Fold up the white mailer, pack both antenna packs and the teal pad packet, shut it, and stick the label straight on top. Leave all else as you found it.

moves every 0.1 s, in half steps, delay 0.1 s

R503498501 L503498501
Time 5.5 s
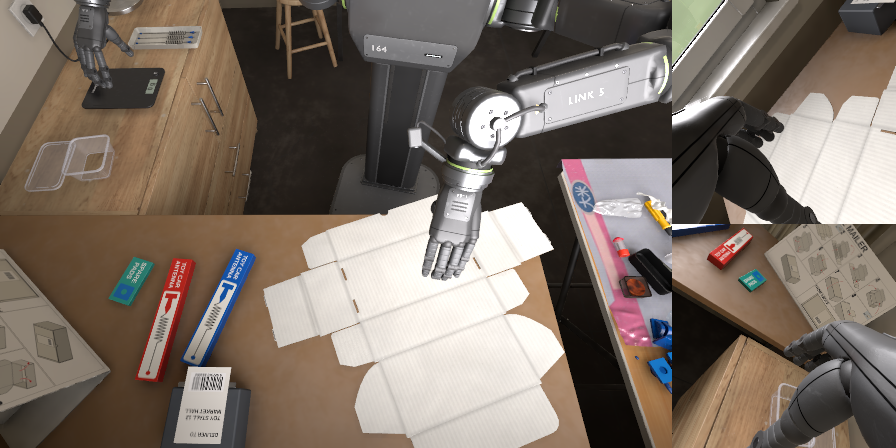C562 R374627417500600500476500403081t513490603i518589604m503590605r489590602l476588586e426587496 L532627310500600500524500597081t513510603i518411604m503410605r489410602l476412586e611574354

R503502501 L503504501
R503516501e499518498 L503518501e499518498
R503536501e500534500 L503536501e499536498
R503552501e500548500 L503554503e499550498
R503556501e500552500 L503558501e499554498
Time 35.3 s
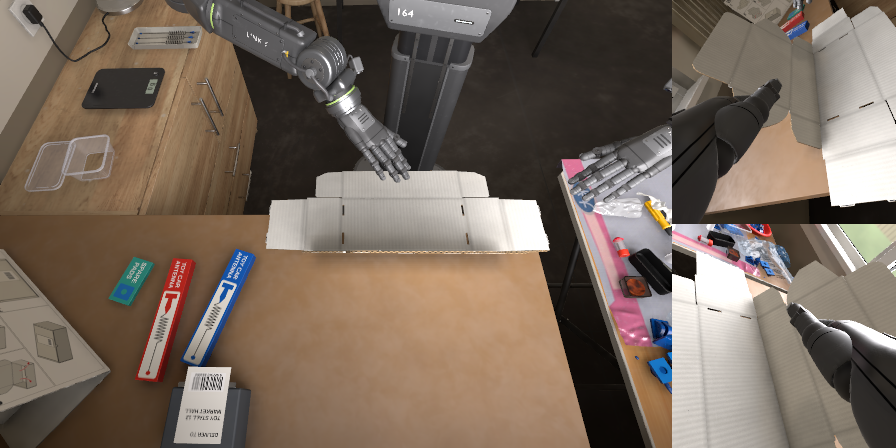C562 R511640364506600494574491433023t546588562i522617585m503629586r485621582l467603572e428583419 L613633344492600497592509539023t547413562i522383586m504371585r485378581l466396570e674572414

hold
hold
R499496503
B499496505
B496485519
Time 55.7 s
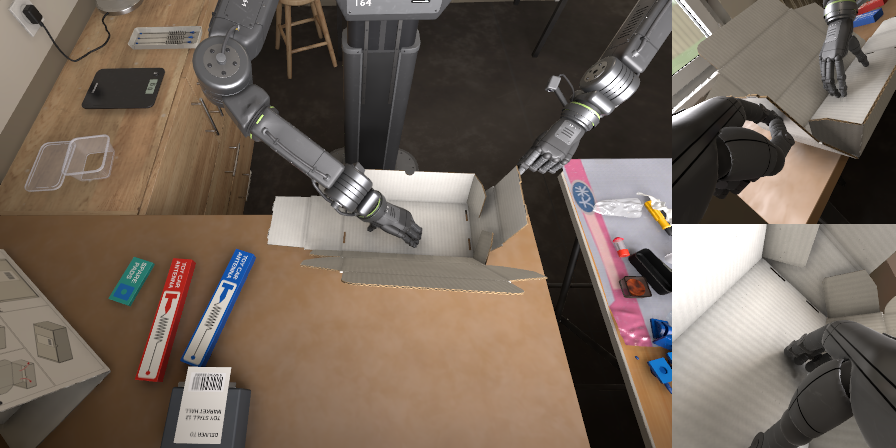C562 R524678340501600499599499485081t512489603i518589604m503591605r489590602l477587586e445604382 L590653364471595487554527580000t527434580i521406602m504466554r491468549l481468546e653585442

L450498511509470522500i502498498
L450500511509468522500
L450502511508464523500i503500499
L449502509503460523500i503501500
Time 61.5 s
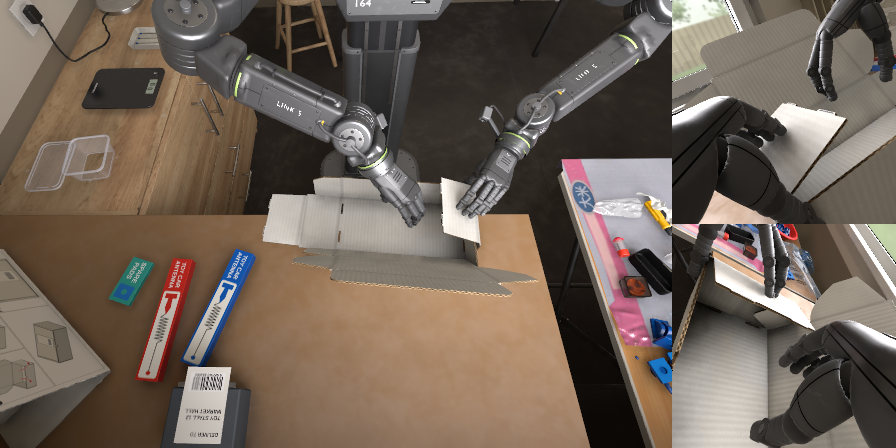C562 R525652343503600497583496444054t513510605i517575606m504576605r489579602l477580590e438584381 L559659351450583475529543585081t513507604i518416606m503410605r490410602l477412586e644601419

R535394459492536492500t500494498i500499498m500498500
R540392452492534492500t500493499i500505499m500498500r500496500l500495501e538456486
R542394445492532492500t500512499i500496500m500493500e548454484
R542398441491532493500t500504500i500496500m500497500r500497500l500497500e556454484 Li499504501
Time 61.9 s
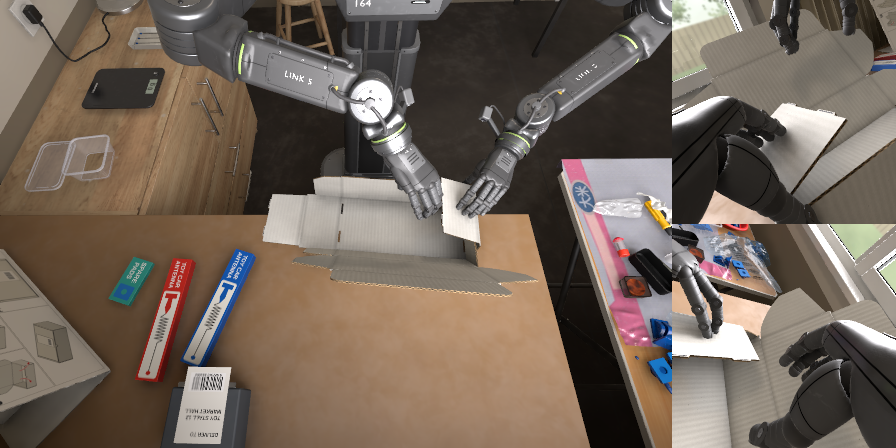C562 R530634337506600492568490427057t513505605i517577605m504573605r489574602l477575592e441578380 L559659351450583475529543585081t513510603i518415606m503410605r490410602l477412586e644601419

R542412432491532493500i500497499e561464485 Li499504500
R540426422491532493500t500496500i500497500e567476484
R538446407489532494500i500497500e578486484
R536464395489532494500 Lt499500500
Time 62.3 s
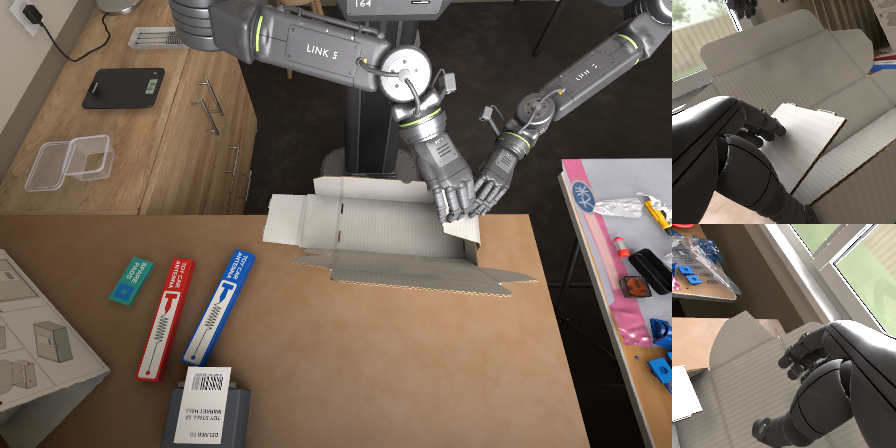C562 R538618325508599487553484417049t513510605i517573605m504570605r489571602l477572592e451571377 L559659351450583475529543585081t513510603i518416605m503410605r490410602l477412586e644601419

R533478385489530494500 Li499504501
R531488380489528496500 Li499505502
R524500374492520497500 Li499506502
R517506377493512499500 Li499507502
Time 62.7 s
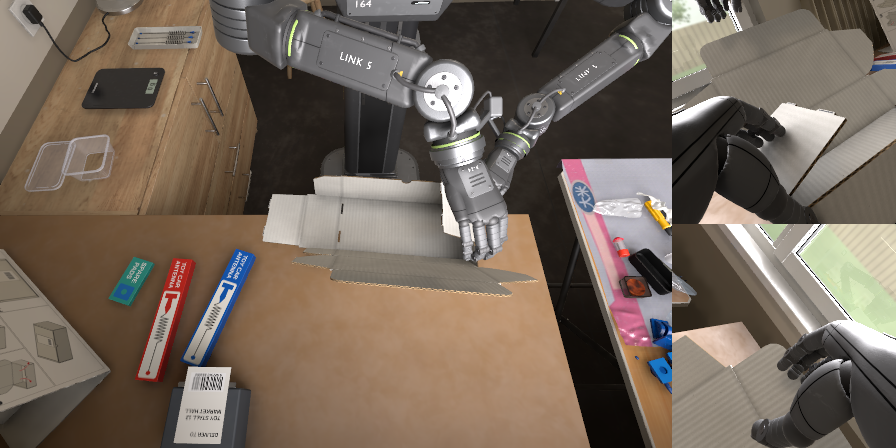C562 R544613305508598480537479409048t513509605i517570605m504570605r489571602l477572592e466572375 L559659351450583475529543585081t513511603i517416605m503410605r490410602l477412586e645601419

R506510413
R500508454496504500500
R496504485
Li500505501
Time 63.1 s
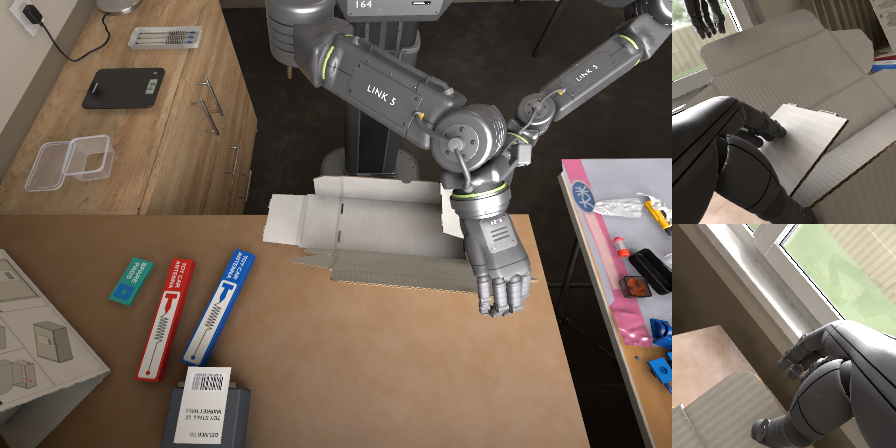C562 R547614289508597479532477408048t513509605i517570605m504570605r489571602l477572592e483577375 L560659351450583475529543585081t513511603i517417606m503410605r490410602l477412586e644601419

Li500504500
Li500503500
R491514504
R475542507500506500500 Li500505501
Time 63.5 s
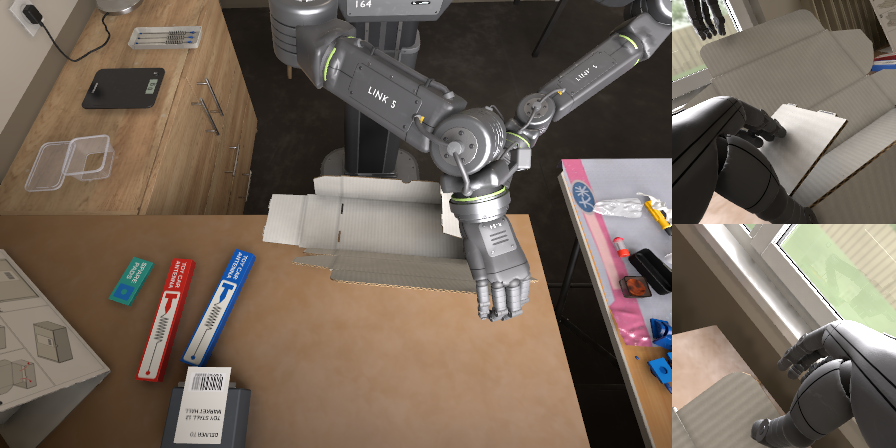C562 R546615288507597477531476408048t513509605i517570605m504570605r489571602l477572592e483577375 L559659351450583475529543585081t513511603i517417606m503410605r490410602l477412586e644601419

R465556519500508500500 Li500506502
R473540544
R485514567500504500500 Li500505501
R499494583 Li500504500
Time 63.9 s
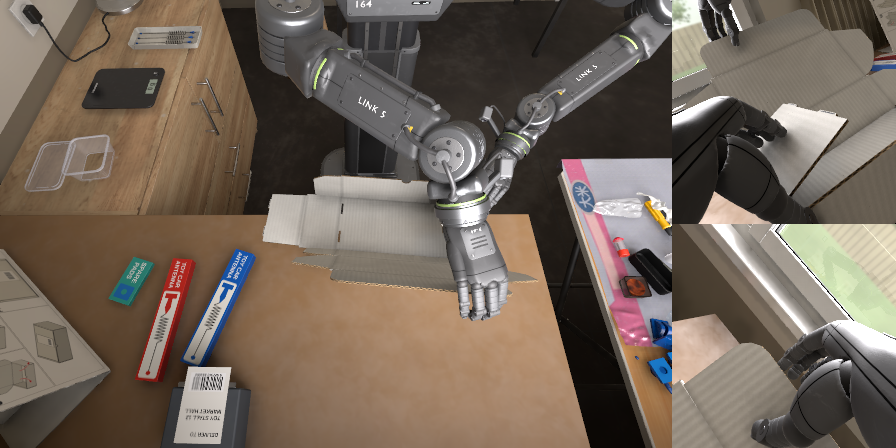C562 R542622291507597477528476407048t513509605i517570605m504570605r489571602l477572592e477580374 L559659351450583475529543585081t513511603i518417606m503410605r490410602l477412586e645601419

R504484590 Lt500499500i500502500
R507480593
R506480591i500499500 Li499505501
R506480585 Li499505501
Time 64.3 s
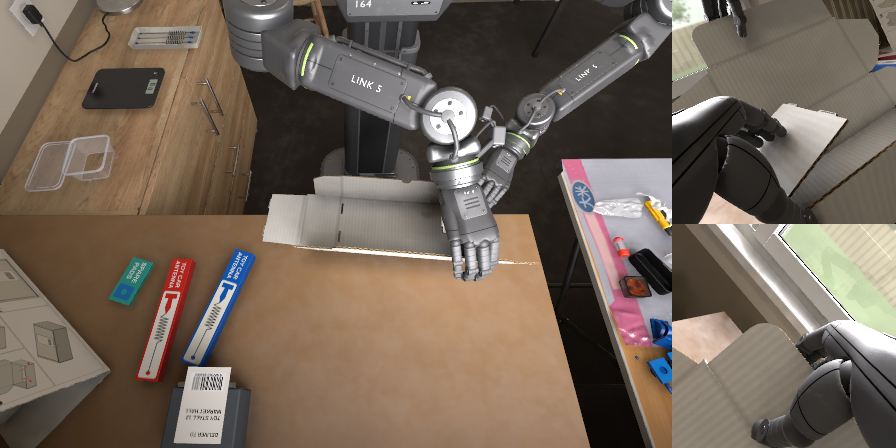C562 R543620305507597476527475407048t513509605i517571605m504570605r489571602l477572592e467577374 L560659351450583475529543585081t513510603i518417606m503410605r490410602l477412586e645601420

R504482579
R504482575
R505484572 Li500505501
R506482569
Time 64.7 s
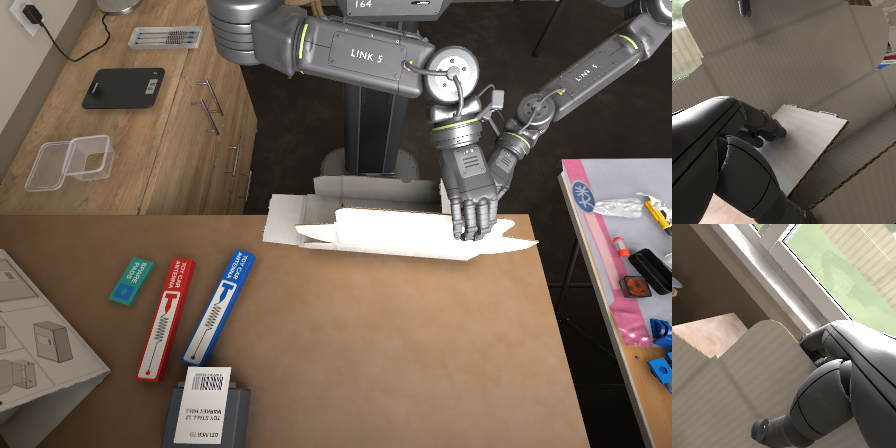C562 R544617318507597476527476407048t513509605i517570605m504570605r489571602l477572592e462575375 L559659351450583475529543585081t513510603i517417606m503410605r490410602l477412586e645601419

R505482567e494482502
R505482567e497474503
R503486558500500500500e502470504
R501492537
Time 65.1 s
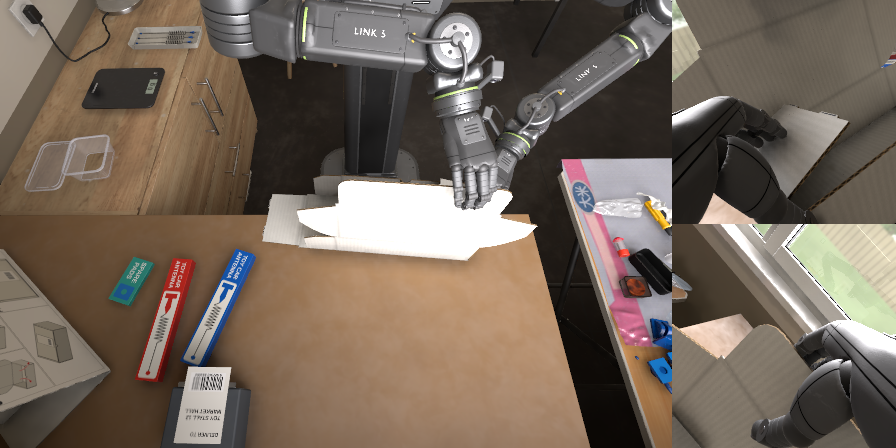C562 R545615329507597477527476407048t513509605i517570605m504570605r489571602l477572592e461572375 L560659351450583475529543585081t513511603i517418606m503410605r490410602l477412586e644601419

hold
R499498507 Lt500499500
Lt500499499
hold
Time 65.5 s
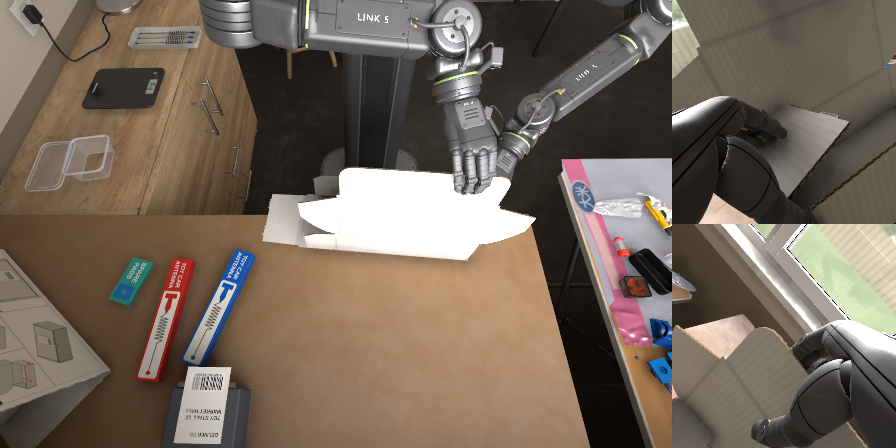C562 R546614334507597477527476407048t513509605i517570605m504570605r489571602l477572592e461569375 L560659351450583475529543585081t513511603i518418606m503410605r490410602l477412586e644601419

Lt500497500i499505501
Lt500496501
Ri501499500 Lt500495502
Li500504501
Lt499496501i500503501
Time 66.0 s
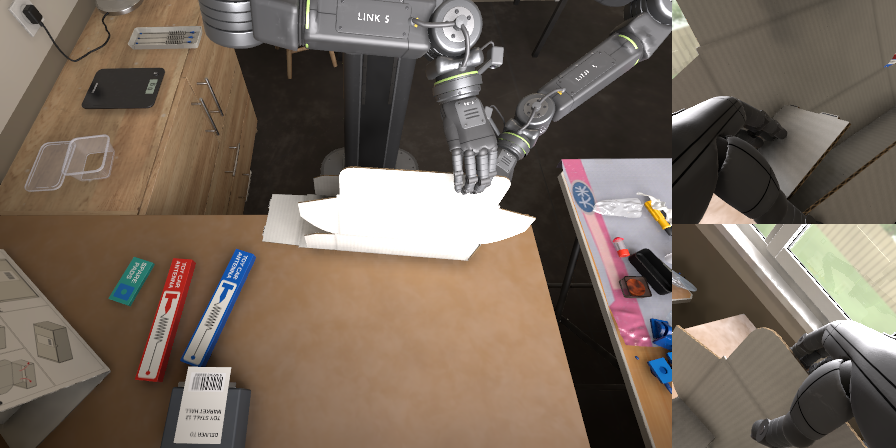C562 R546614334507597477527476407048t513509605i518570605m504570605r489571602l477572592e461569375 L560659351450583475529543585081t513509603i517419606m503410605r490410602l477412586e644601419

Li500502500
Ri500499500
Li500501500
Li500503501
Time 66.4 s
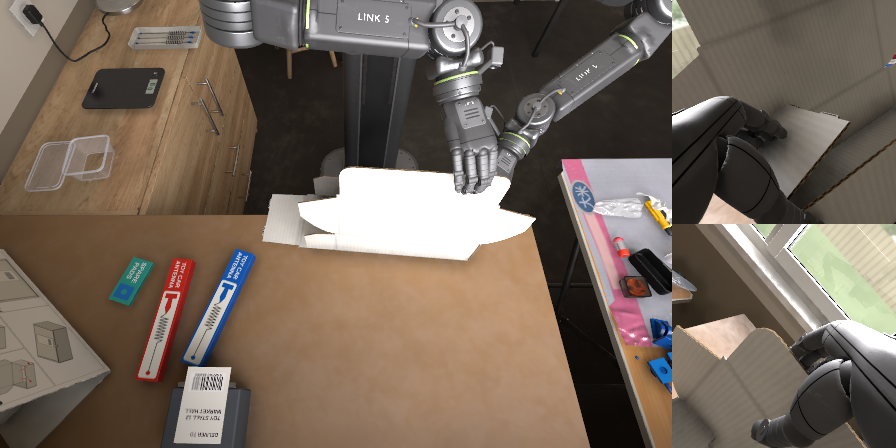C562 R546614334507597477527476407048t513509605i518570605m504570605r489571602l477572592e461569375 L560659351450583475529543585081t513508603i517418606m503410605r490410602l477412586e644601419

hold
Lt500498501i500503501
Ri499499500 Li500502500
Li499501500
Li499500500
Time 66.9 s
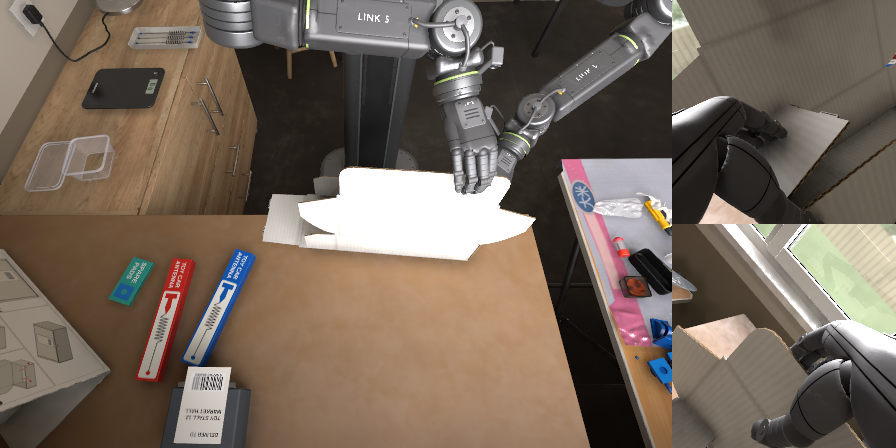C562 R546614334507597477527476407048t513509605i518570605m504570605r489571602l477572592e461569375 L560659351450583475529543585081t513508603i518418606m503410605r490410602l477412586e644601419

Lt500498500
Lt500499500i500501500
hold
Ri501498500 Li500501500
hold
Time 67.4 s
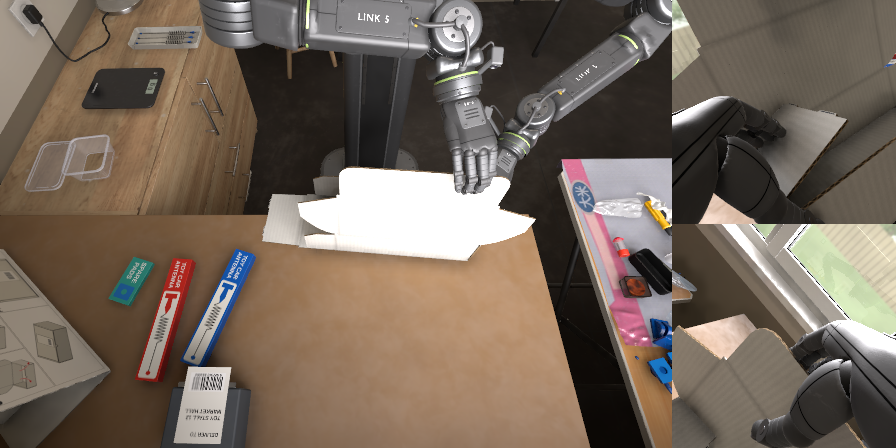C562 R546614334507597477527476407048t513509605i517570605m504570605r489571602l477572592e461569375 L560659351450583475529543585081t513507603i517417606m503410605r490410602l477412586e644601419

Li500502500
Lt501499500
Li500503501
Li500504501
Ri500500499
Li500503501
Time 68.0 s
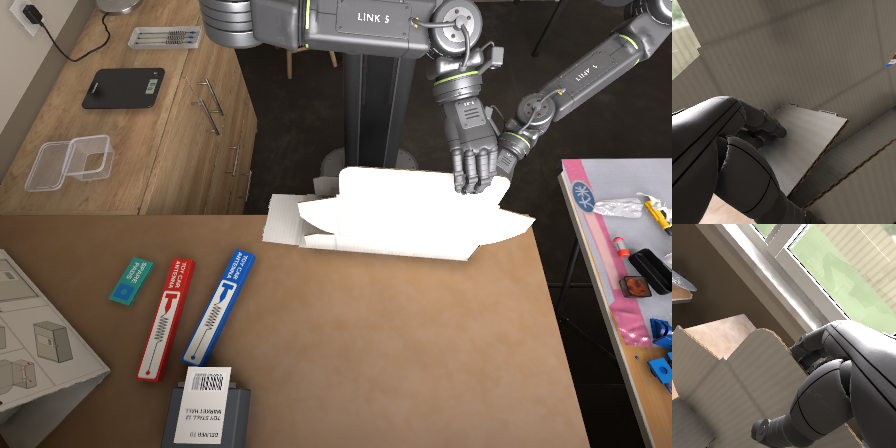C562 R546614334507597477527476407048t513509605i518569605m504570605r489571602l477572592e461569375 L560659351450583475529543585081t513507603i517417606m503410605r490410602l477412586e644601419

Lt500499500i500502500
Le497518508
Ri500500501 Li500503501e501530522
Li500505501e498538527
Le497540528
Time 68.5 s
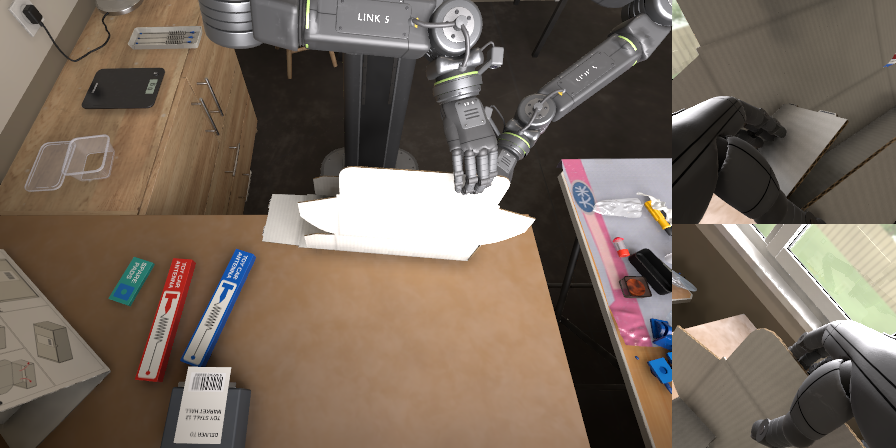C562 R546614334507597477527476407048t513509605i518570605m504570605r489571602l477572592e461569375 L559659351450583475530543585081t513507603i518417606m503410605r490410602l477412586e644603421

Li500503500e494542527
Le492542527
Lt499499500e492542527
Li500503501e490542528
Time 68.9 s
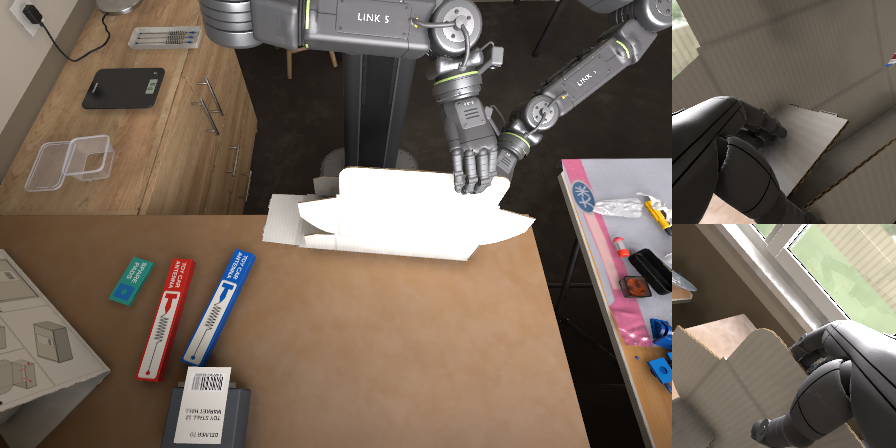C562 R546614334507597477527476407048t513509605i518570605m504570605r489571602l477572592e461569375 L559659351450583475530543585080t513507603i518418606m503410605r490410602l477412586e644609426

L496500502i499504501e488540523
L494502496505502496500i499505501e491518499
L493504490509506492500e493496475
L492506486514506487500e494480457
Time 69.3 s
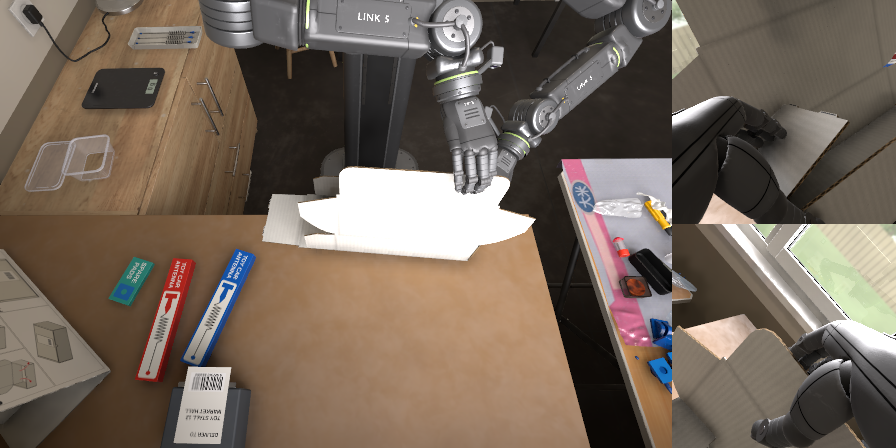C562 R546614334507597477527476407048t513509605i518570605m504570605r489571602l477572592e461569375 L559659351450583476530542585080t513507603i517418606m503410605r490410602l477412586e643615430

L492506486517506484500
L493506490518504481500
L494506496520502481500
L494504502524506481500
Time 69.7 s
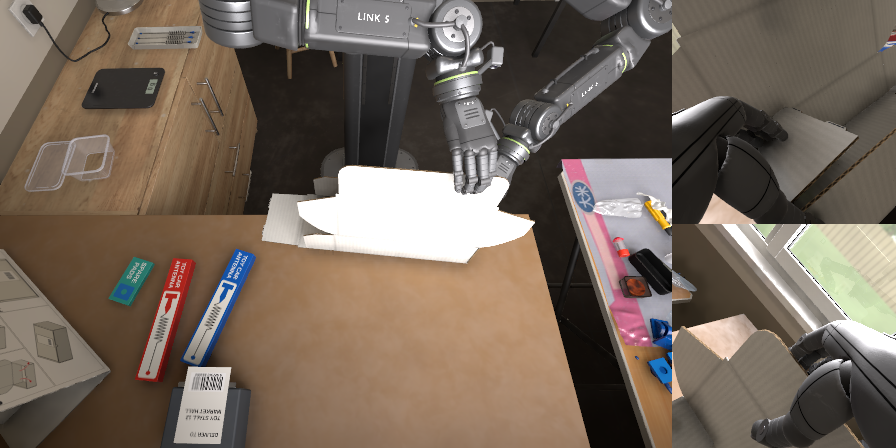C562 R546614334507597477527476407048t513509605i518570606m504570605r489571602l477572592e461569375 L558660349457589485536532588079t513507603i517422606m504410605r490409602l477412586e642611423

L495502509529510481500i501494499r499501500
L496500511531518480500t500501500i501490498r499503500
L498498510529526481500t500503500i501490498
Ri499499499 L500496504524534481500t500504501r499506502
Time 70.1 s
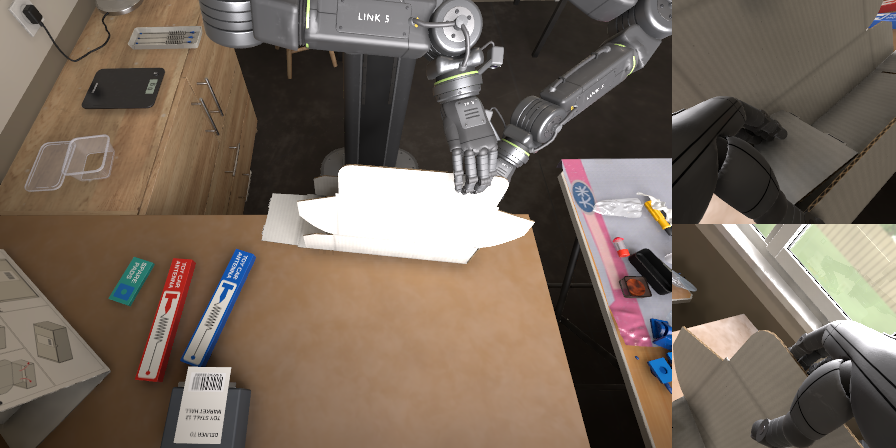C562 R546614334507597477527476407048t513509605i518570606m504570605r489571602l477572592e461569375 L558661350467594500543515589081t513507603i518417606m503410605r490406601l477412586e641607416

L504494500518538481500t500500501i500501500m500503500r499510502l500502501
L507496497510542483500t500501500i500499500m500501500r499507502l499500500
Ri500499500 L507496495506544484500t500499500i500499500r499507502
L507498495501544487500i500499500l500499499
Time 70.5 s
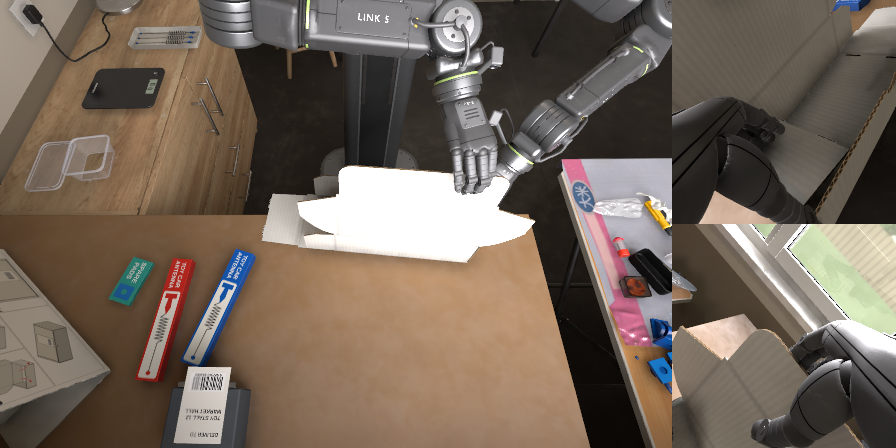C562 R546614334507597477527476407048t513509605i517570605m504570605r489571602l477572592e461569375 L560660350479596516561500579081t513510603i518413605m503412605r490410601l477414587e638603410

L504500494497544488500r500505502l501500500
Ri501499501 L505502491492544491500m500501500
L505504491490544491500t500498501i500502501m500502500r500502500l500501501
L502504490488544492500t500494502m500501500r500499499
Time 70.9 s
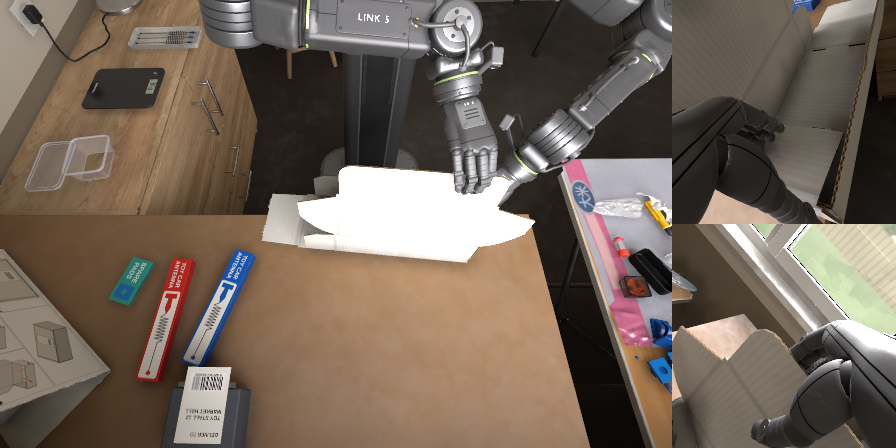C562 R546614334507597477527476407048t513509605i517570605m504570605r489571602l477572592e461569375 L561660349491598519580496560081t513509603i518412605m503412605r490414603l477413586e636603406

L502506490489544494500t500488503i500506502m500502501r500500499l500502501
L500506489488544497500t500479503i499511503m500506501e482504477
L500508489486544497500t500478502i499511502m500507500r500503500l500502501e482504479
L498508490485544500500t501472499i499514502m500509500
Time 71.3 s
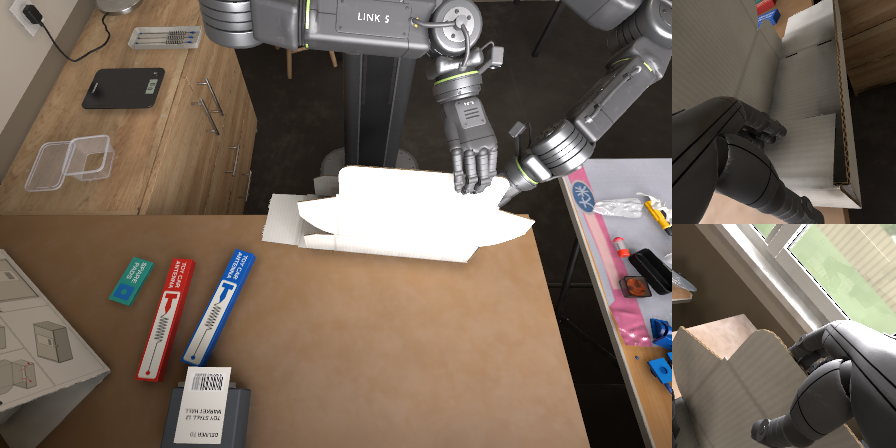C562 R546614334507597477527476407048t513509605i518570606m504570605r489571602l477572592e461569375 L562661347498599513592497538069t513497607i518418607m503414606r490414602l477415587e633604403

L498508490485544500500t501478497i500511501m500508500r500503500l500503502
L498508490486544502500t501481495i500511500m500508500r500504500l500504502
Ri500499499 L495510489486542502500t501484496i500510500
L493518490489534500500t499496499i500505500m500501500
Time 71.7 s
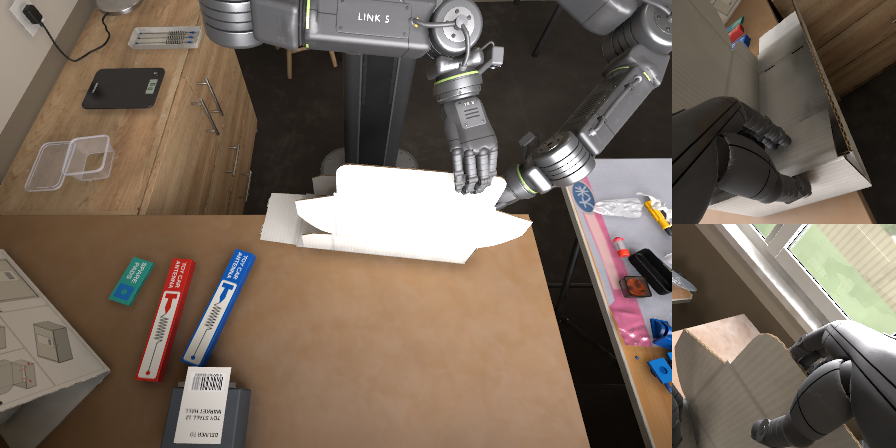C562 R546614334507597477527476407048t513509605i518570606m504570605r489571602l477572592e461569375 L562663345500600505599500513037t515475606i517429608m503424606r490418602l477418589e631605400

L492526492493524499500t498508500i500502499m500504500r500508500l500505502
L495534498t498521499i501494498m500500499r500506500
L496536500498504496500t498516499i501498498m500506500r500510500l500508502
L498528501500500496500t499515499i500497498m500499500r500501500l500501500
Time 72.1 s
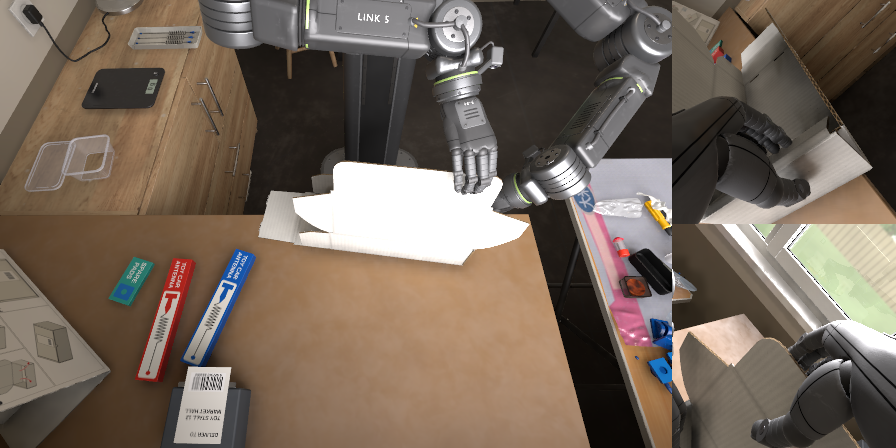C562 R546614334507597477527476407048t513509605i518569605m504570605r489571602l477572592e461569375 L561666343500600500600500496040t513481606i517429607m503427605r490425602l477423591e627608398

L496516502t500506499i500500498m500501500r499500500l500501500
Ri500500501 L494506502500500496500t500503500i500500499m500499500l500499500
L490500502498502496500t500497500i500503500r500503500l500503500
L490498502498502496500t500495500m500501500r500506500l500506500
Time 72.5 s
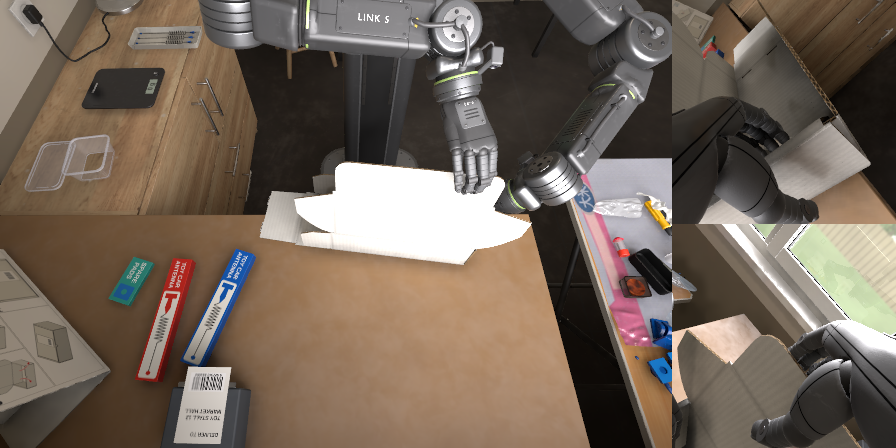C562 R546614334507597477527476407048t513509605i518570605m504570605r489571602l477572592e461569375 L561670343502600500600498496054t513494604i518427605m504427605r489427602l476426592e626609397

L490498502499502494500t500492500i500505501m500502500
L494498501499502494500t500493500i500505501m500503500r500501500l500503500
L498498501499504494500t500494500i500505500m500504500r500501500l500503500
L503500501499504494500t500495499i500505499m500504499r500501500l500504500
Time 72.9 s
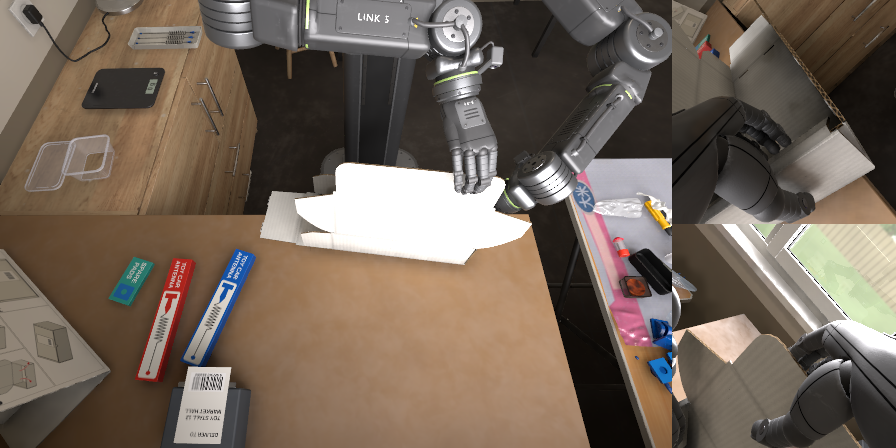C562 R546614334507597477527476407048t513509605i518570606m504570605r489571602l477572592e461569375 L560670343504600500600496495044t513487605i518431606m504429605r489431602l477432592e625609396

L504500500499504494500t500495499i500506499m500504500l500504500
L504500500499504494500t500494499m500504500l500503500
Ri500498499 L504498500499504494500t500493499i500506500m500504500r500501500l500502500
L504498500t500492499i500507500m500504500l500502500
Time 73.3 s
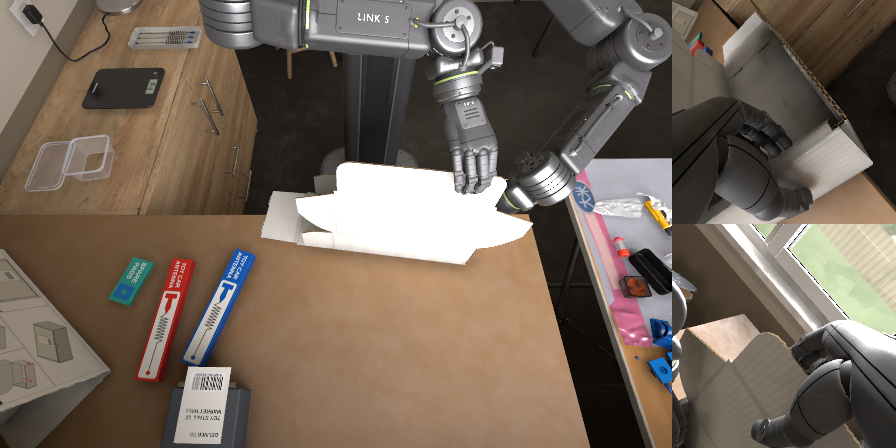C562 R546614334507597477527476407048t513509605i518570606m504570605r489571602l477572592e461569375 L561670342508600499599492492038t513484604i518434605m504432605r489432602l476436592e624608395

L507498501498502496500t500491498i500507499m500505499r500501500l500502500
L507500501499502498500t500490498i499508499m500505499r500502500l501503500
L507500501499504498500t500490498i499509498m500505499l501503500
Ri500501500 L505500502t500490498m500505499r500502500l500503500
